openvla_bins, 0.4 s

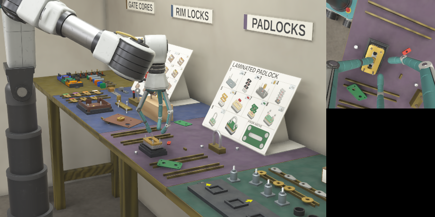R -21 72 1815, 1 96 26, 95 -8 29, 39, tips 0 -26 199, 22 13 200, -23 13 199. Base. Camera 628, -1 -96 -26

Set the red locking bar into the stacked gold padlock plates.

143 124 151 128 214 150 34 128 132 128 123 125 127 132 126 127 128 128 128
